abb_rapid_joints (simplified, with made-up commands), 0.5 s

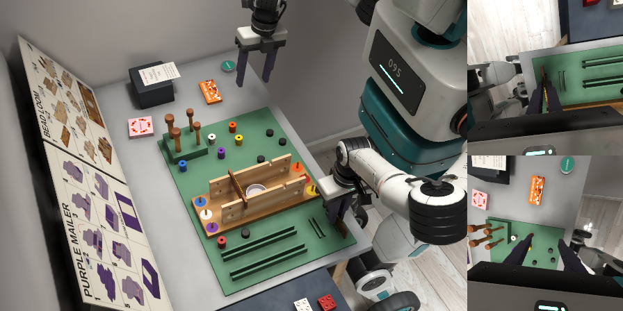R joints 113 77 -106 132 -88 86 -39, 363 -302 154, 15 2 -99, -99 -6 -15, 70. L joints 109 30 -126 133 -95 60 13, 294 125 36, 0 0 -100, 100 7 0, 12. Torso joints 324. Base. Camera 758 681 1114, -20 -60 -78, -95 32 0
T_ROB_R: MoveAbsJ [112.9,76.7,-105.5,131.7,-87.9,86.0,-39.3], v10, fine, tool0;
T_ROB_R: g_MoveTo 70.3;
T_ROB_L: MoveAbsJ [109.0,30.2,-126.3,132.8,-95.3,59.7,12.9], v10, fine, tool0;
T_ROB_L: g_MoveTo 11.6;
Set_torso [324.2];
Set_base [0.0,0.0,0.0];

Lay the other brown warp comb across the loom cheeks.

T_ROB_L: MoveAbsJ [110.6,30.9,-125.0,133.4,-93.0,60.6,12.0], v20, fine, tool0;
T_ROB_L: g_MoveTo 0.0;
